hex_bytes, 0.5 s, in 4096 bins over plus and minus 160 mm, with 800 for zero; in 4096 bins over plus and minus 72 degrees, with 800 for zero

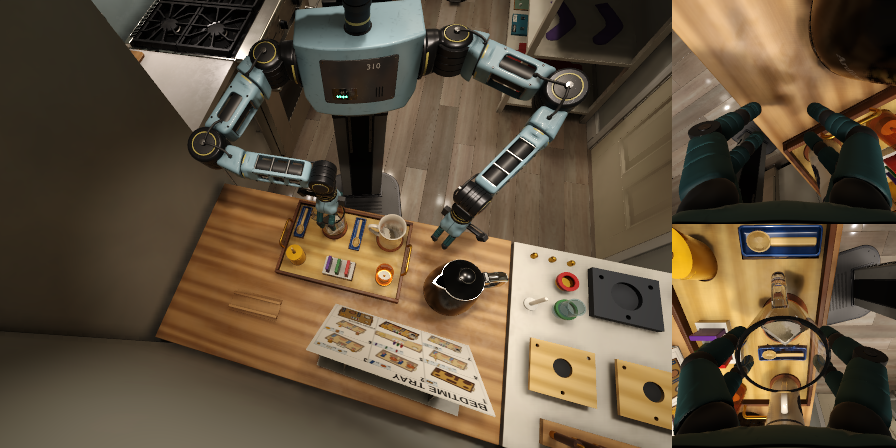R -95 904 423, 0 100 -1, 26 1 96, 72, tips 19 -45 131, 19 43 132, -19 43 132, -19 -45 131. L 262 929 345, -6 100 -6, -72 -8 -69, 47, tips 19 32 130, 19 -31 131, -19 -31 131, -19 31 131. Base. Camera 1035, -8 92 39, 100 9 0

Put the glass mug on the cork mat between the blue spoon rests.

8058148DA7FA8007FC7BC800800800800800800800800800800800800800800800800800800946800800800800800800800800800800800800800800800
